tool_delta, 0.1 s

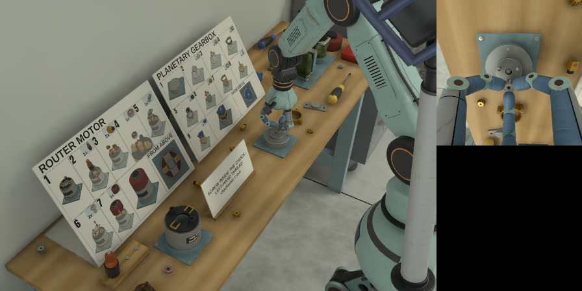R 188 1032 1273, 0 100 -3, -47 3 88, 14, tips 0 -16 133, 13 7 133, -13 7 133. Base. Camera 1086, 0 66 75, 100 0 0

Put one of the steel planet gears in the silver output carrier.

R500500506500500500486t500504497i493497495m507497495
